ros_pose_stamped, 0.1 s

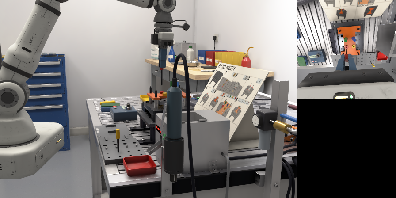R 568 196 1074, -4 -1 -100, 33 -94 0, 11. Camera 627 -976 1190, -9 97 -21, 100 9 -1
pose: {position: {x: 0.5684, y: 0.1956, z: 1.0742}, orientation: {x: 0.985, y: 0.170, z: -0.018, w: 0.001}}
gripper: {position: 0.0107}

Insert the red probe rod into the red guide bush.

pose: {position: {x: 0.5694, y: 0.1945, z: 1.0610}, orientation: {x: 0.985, y: 0.170, z: -0.018, w: 0.001}}
gripper: {position: 0.0000}
